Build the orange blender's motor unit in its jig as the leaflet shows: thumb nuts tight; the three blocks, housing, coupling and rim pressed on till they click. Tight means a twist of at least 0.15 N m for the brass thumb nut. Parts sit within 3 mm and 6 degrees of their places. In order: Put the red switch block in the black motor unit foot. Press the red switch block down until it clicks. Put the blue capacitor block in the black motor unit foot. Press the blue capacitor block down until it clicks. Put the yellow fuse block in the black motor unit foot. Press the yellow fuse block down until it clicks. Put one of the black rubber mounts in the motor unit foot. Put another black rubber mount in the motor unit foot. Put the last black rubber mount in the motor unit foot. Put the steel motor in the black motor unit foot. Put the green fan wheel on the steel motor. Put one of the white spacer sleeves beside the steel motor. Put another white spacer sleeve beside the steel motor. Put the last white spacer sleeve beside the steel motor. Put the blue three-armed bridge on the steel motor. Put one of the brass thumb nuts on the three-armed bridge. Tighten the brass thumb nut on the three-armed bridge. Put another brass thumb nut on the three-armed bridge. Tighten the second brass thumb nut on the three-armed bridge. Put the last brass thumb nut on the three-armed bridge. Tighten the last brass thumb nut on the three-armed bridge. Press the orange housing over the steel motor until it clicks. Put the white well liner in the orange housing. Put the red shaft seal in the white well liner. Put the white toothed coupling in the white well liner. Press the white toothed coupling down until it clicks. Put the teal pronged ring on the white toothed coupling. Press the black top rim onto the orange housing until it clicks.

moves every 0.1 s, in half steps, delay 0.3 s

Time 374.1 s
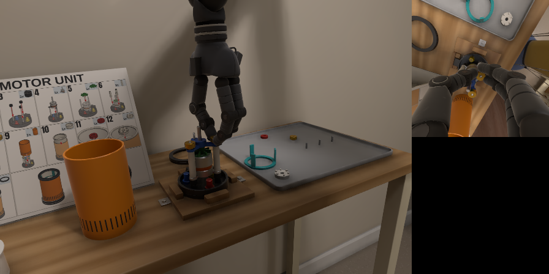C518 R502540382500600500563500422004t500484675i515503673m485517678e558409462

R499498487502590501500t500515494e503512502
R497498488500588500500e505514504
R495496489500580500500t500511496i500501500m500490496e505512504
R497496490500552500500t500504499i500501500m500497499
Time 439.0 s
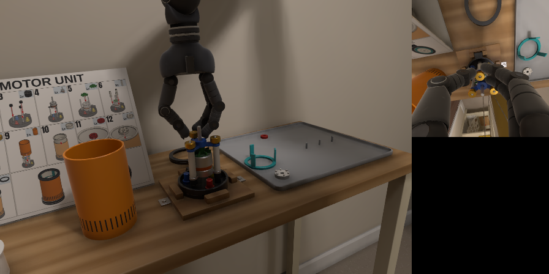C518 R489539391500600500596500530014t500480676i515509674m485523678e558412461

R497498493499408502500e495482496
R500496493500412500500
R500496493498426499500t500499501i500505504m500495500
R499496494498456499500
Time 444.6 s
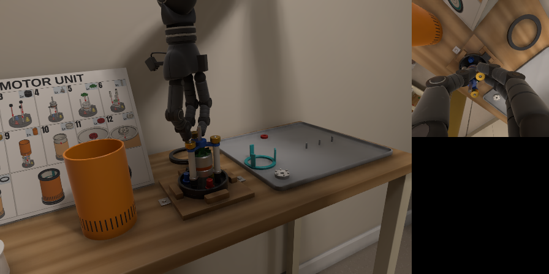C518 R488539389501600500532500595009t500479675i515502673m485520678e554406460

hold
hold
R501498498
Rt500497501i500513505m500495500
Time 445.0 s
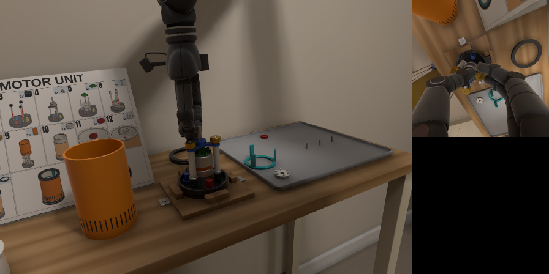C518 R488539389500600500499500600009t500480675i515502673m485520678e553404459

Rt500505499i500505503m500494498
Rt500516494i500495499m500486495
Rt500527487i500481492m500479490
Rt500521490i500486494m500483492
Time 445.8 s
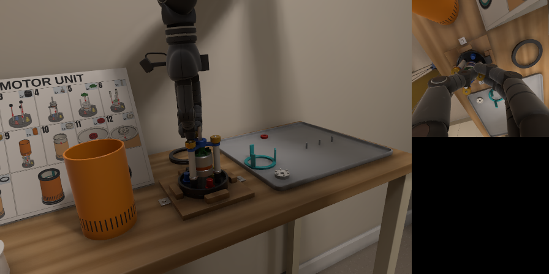C518 R488539389500600500500500600001t500484674i515496671m485517678e553404459

R505498504502594501500t500515494i500499500m500482493e519520508
R505498504502596501500t500512495i500501500m500486494
R506498502500594500500t500509497i500503502m500488496
R507498500500594500500t500506498i500505503m500490497
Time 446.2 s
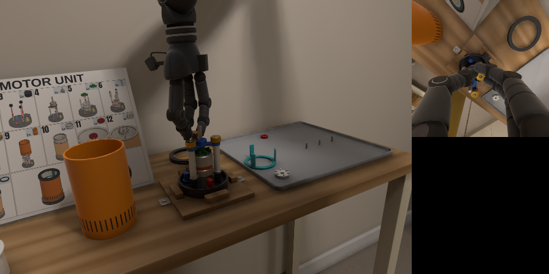C518 R488539389500600500538500592000t500484675i515496672m485517678e555407460

R508498499501594498500t500504498i500506502m500492497e512520504
R508498499501588498500t500503499i500506502m500494498
R507498497502572501500t500503499i500502501m500497499
R505498496502542501500t500501500i500497500m500499500
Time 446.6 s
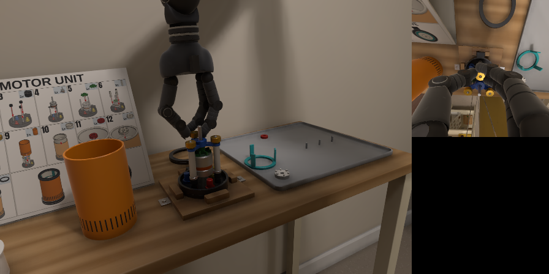C518 R489539391500600500594500535004t500482676i515500674m485517678e559412462

R502498497501512498500t500500499i500497499m500502500
R500498497501490498500t500499500i500500499m500503500
R498498496500466500500t500498499i500503499m500504500e498492499
R496498495500436500500t500498500
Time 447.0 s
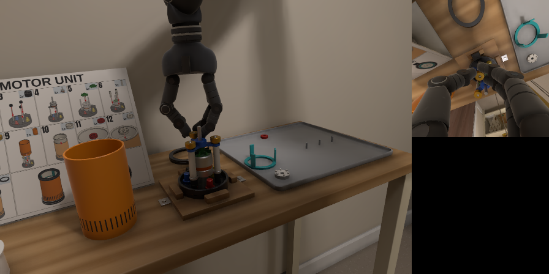C518 R490539391499600500600501493007t500480676i515502675m485517678e561415462

R495498496500414500500m500501500
R494498495500406500500e492480497
R494496495500406500500e490476497
R495498494500406500500e491480496
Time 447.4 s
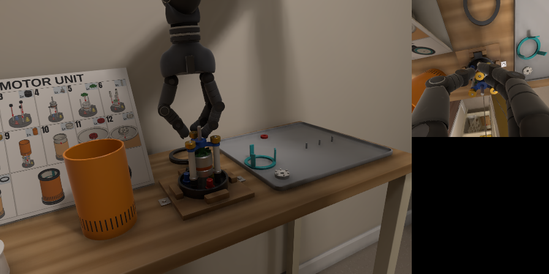C518 R489539391500600500596500528012t500478676i515504674m485521678e559413462

R499500492498406499500t500501500i500512502e492484497
R495492494498410499500t500502500i500513503
R499494492500416500500t500500501i500509504m500499500
R501500491500438500500t500499501m500495500
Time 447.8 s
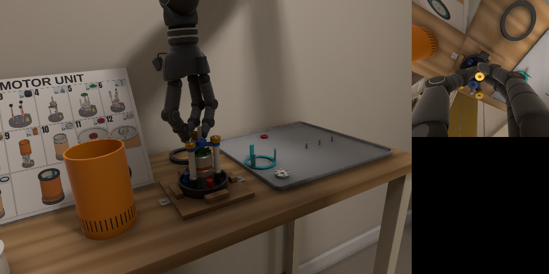C518 R488540390500600501553500585013t500477676i515504674m485521678e555409460

R499498494500468500500i500500501
R500498497500496500500t500510497i500494498m500493498
R501498498500516500500t500522491i500485494m500486494
R503498500500544500500t500530485i500478490m500478490
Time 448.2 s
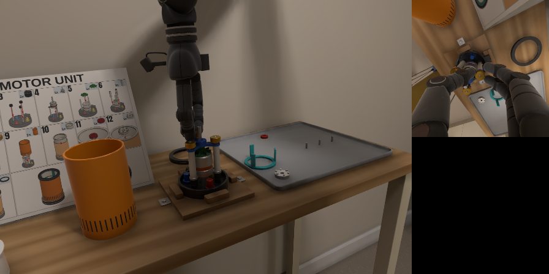C518 R488539389500600501501499600017t500478677i515516678m485518678e553405459

R503498502500574500500t500522490i500487494m500482492
R504496505500590500500t500519492i500496498e517516507
R504496505500596500500t500515494i500502502m500484494
R506498505502596501500t500513495i500504502m500485495
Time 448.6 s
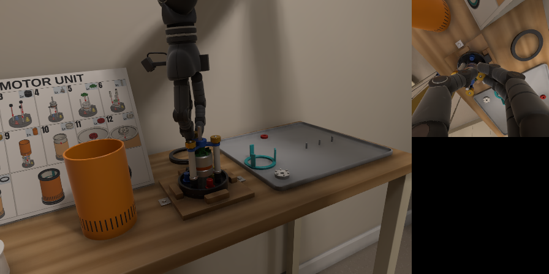C518 R488539389500600500523500597002t500484675i515499671m485517678e554406460

R508498503503596500500t500512495i500504502m500487495
R507498500501596498500t500509496i500505502m500489496e515520506
R508498499500590500500t500508497i500505502m500490497
R507498497502582501500t500506497i500503501m500491497
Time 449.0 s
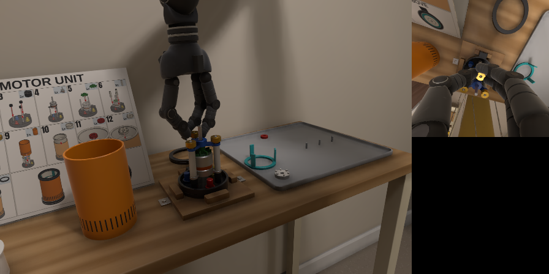C518 R488539390500600500576500565002t500484676i515500672m485517678e557410461

R507498497503554500500t500503499i500499500m500497499
R505498496501524498500t500500499i500498499m500501500
R501498496500498500500t500499500i500499499m500503500e503494502
R500498497500478500500t500499499i500502499m500504500
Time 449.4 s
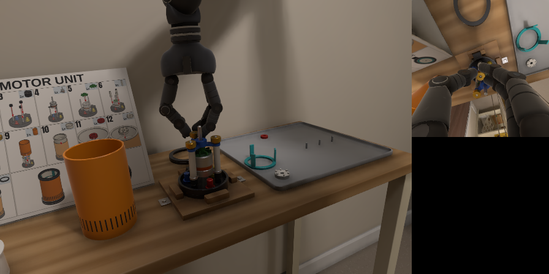C518 R490539391500600500600500498007t500482676i515505674m485517678e560415462

R498498496500448500500
R495498496500422500500i500502500m500501500
R494498495500408500500
R495496494500406500500
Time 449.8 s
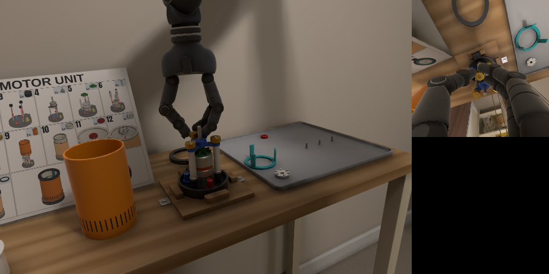C518 R490539391500600500600500506010t500479676i515504673m485520678e560414462

R496496492500406500500e488476496
R496498492500406500500e486476495
R496496492500408500500e492482497
R499498494498412499500e495484496
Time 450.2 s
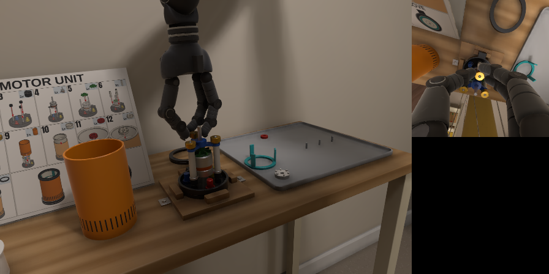C518 R489539390500600500573500569012t500479676i515505673m485521678e557411461

R499498494498426499500t500498501i500510505m500495500
R499496494500456500500
Ri500508504m500498500
R500498497500510500500t500509497i500495499m500494498
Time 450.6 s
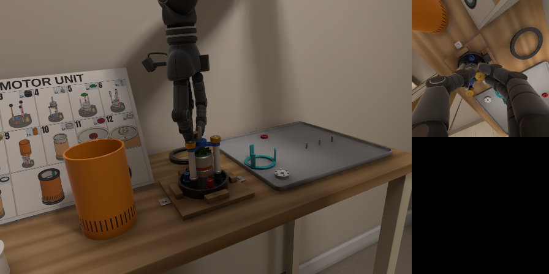C518 R488539389500600500512500599012t500479675i515506673m485520678e554406460

R501498498500532500500t500521492i500484494m500486494
R502498501500562500500t500529486i500478490m500479490
R503498502500584500500t500525488i500484492m500479490e516518509
R505498504502594501500t500525488i500490496m500476490
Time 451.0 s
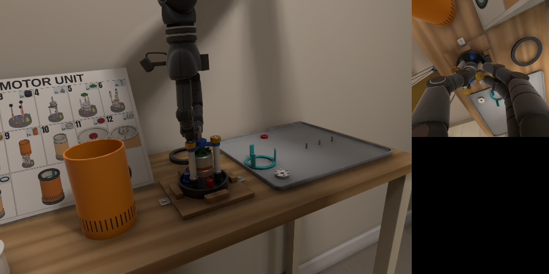C518 R488539389500600500507500600011t500481675i515511677m485517678e553405459

R506498505503596500500t500519492i500498500m500479492
R508500503501596498500t500514494i500500501m500482493
R509500501500596500500t500512495i500502501m500484493e518522506
R510500500502592501500t500509497i500504502m500486495e515518506
